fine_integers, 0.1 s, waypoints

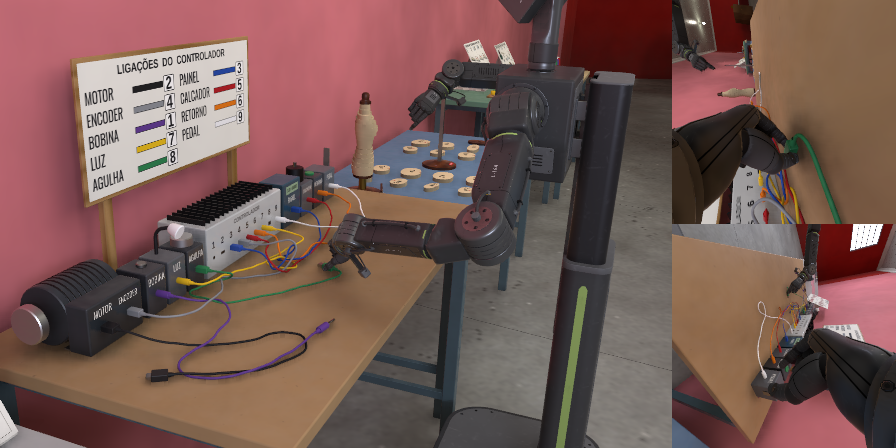R 450 -369 224, 58 5 -81, -9 100 0, 14, tips 12 21 104, 13 58 105, 6 36 62, -8 34 55, -18 33 50. L 446 292 12, 70 -10 -71, 11 99 -3, 3, tips 14 -28 105, 13 -50 106, 5 -37 53, -8 -36 47, -19 -35 42. Base. Camera -148 1719 652, 35 -88 -33, -92 -38 2
44984,-36852,22369,-1154,25203,340,1373,1248,2067,10438,1271,5769,10538,571,3631,6173,-829,3356,5548,-1810,3299,5005,44566,29215,1227,1210,23558,-847,309,1413,-2825,10461,1296,-5041,10558,536,-3746,5286,-814,-3586,4692,-1851,-3497,4249,0,0,0

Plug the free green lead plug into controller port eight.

45015,-36762,22452,-1080,25248,323,1416,1263,2072,10440,1245,5694,10534,569,3638,6189,-833,3349,5548,-1758,3322,4949,44600,29164,1127,1171,23558,-826,0,1797,-4387,9957,1524,-3516,9996,531,-3750,5352,-820,-3599,4682,-1830,-3499,4241,6,3,2
